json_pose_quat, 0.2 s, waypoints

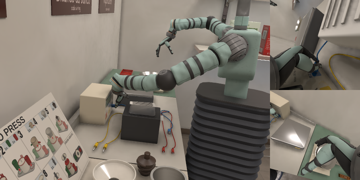R 439 -231 303, -30 21 -93, 95 0 -31, 81, tips 13 -10 103, 18 89 104, 3 90 105. L 579 184 45, 29 1 -96, -3 100 0, 1, tips 15 -30 104, 14 -49 105, 6 -37 54. Base. Camera 50 1369 574, 32 -89 -31, -93 -36 8
{"right": {"position": [0.439, -0.231, 0.303], "rotation": [0.182, -0.707, -0.682, 0.037], "gripper": 0.081, "thumb": [0.013, -0.010, 0.103], "index": [0.018, 0.089, 0.104], "middle": [0.003, 0.090, 0.105]}, "left": {"position": [0.579, 0.184, 0.045], "rotation": [0.146, -0.015, 0.989, 0.000], "gripper": 0.001, "thumb": [0.015, -0.030, 0.104], "index": [0.014, -0.049, 0.105], "middle": [0.006, -0.037, 0.054]}, "base": [0.000, 0.000, 0.000]}

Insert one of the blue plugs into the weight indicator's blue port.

{"right": {"position": [0.440, -0.231, 0.302], "rotation": [0.185, -0.706, -0.683, 0.035]}, "left": {"position": [0.579, 0.182, 0.045], "rotation": [0.147, -0.021, 0.989, 0.003], "gripper": 0.012, "thumb": [0.012, -0.021, 0.105], "index": [0.012, -0.058, 0.105], "middle": [0.006, -0.036, 0.060]}}
